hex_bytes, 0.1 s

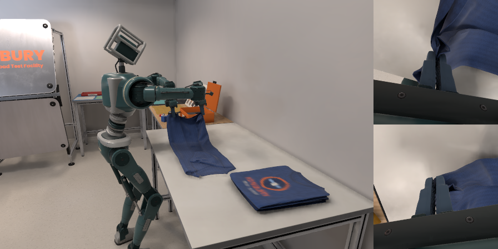R 111 404 1655, 18 96 19, 30 13 -95, 4. L -94 404 1597, 9 98 16, 31 13 -94, 4. Base. Camera 581, 0 28 96, 100 1 0

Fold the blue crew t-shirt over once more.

7F07C6869800800800FFF7ED7B8867800800800FFF800800800
